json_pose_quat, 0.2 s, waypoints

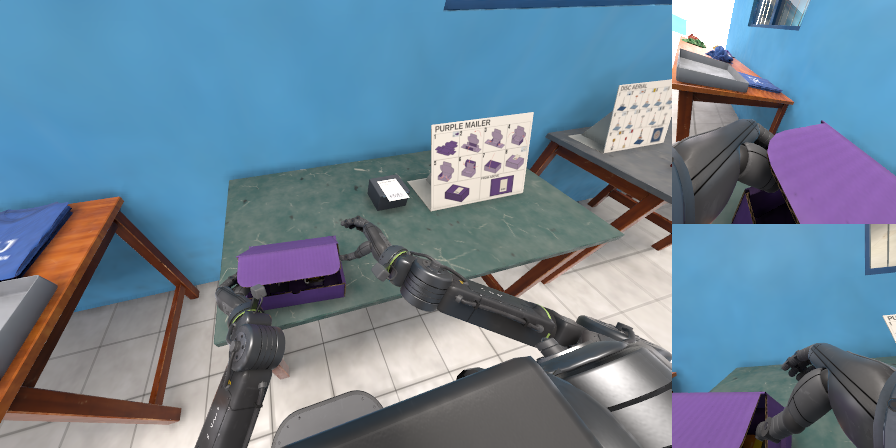R 435 -131 963, 50 66 -56, 87 -35 36, 69, tips 13 -1 104, 18 80 105, 3 80 105, -11 81 102, -24 81 89. L 446 114 895, 85 -29 -44, -32 -95 0, 0, tips 13 -33 104, 20 -44 105, 4 -44 105, -10 -41 101, -23 -40 92. Base. Camera 128 -23 1374, 65 -18 -74, -27 -96 0
{"right": {"position": [0.435, -0.131, 0.963], "rotation": [0.110, -0.683, -0.561, -0.456], "gripper": 0.069, "thumb": [0.013, -0.001, 0.104], "index": [0.018, 0.080, 0.105], "middle": [0.003, 0.080, 0.105], "ring": [-0.011, 0.081, 0.102], "little": [-0.024, 0.081, 0.089]}, "left": {"position": [0.446, 0.114, 0.895], "rotation": [0.086, 0.838, -0.136, 0.521], "gripper": 0.000, "thumb": [0.013, -0.033, 0.104], "index": [0.020, -0.044, 0.105], "middle": [0.004, -0.044, 0.105], "ring": [-0.010, -0.041, 0.101], "little": [-0.023, -0.040, 0.092]}, "base": [0.000, 0.000, 0.000]}

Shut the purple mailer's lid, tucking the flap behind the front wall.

{"right": {"position": [0.433, -0.100, 0.983], "rotation": [0.112, -0.636, -0.647, -0.405], "thumb": [0.013, -0.002, 0.105], "index": [0.018, 0.081, 0.105], "middle": [0.004, 0.080, 0.105], "ring": [-0.010, 0.081, 0.102], "little": [-0.023, 0.081, 0.089]}, "left": {"position": [0.445, 0.115, 0.895], "rotation": [0.088, 0.833, -0.137, 0.528], "thumb": [0.012, -0.050, 0.097], "index": [0.016, -0.028, 0.098], "middle": [0.004, -0.042, 0.104], "ring": [-0.011, -0.041, 0.101]}, "base": [0.000, 0.000, -0.001]}
